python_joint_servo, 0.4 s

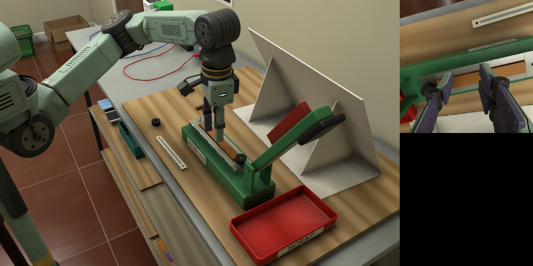R joints -4 108 71 102 68 104 113, 512 -352 140, 0 1 -100, 61 79 1, 36. Torso joints 567. Camera -28 -731 638, 62 49 -61, 60 -80 -3
arm.servo_j([-0.067, 1.882, 1.237, 1.785, 1.180, 1.820, 1.975])
arm.gripper.move(0.036)
torso.move(0.567)

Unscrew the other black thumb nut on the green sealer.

arm.servo_j([0.163, 1.839, 1.269, 1.596, 1.285, 1.856, 2.551])
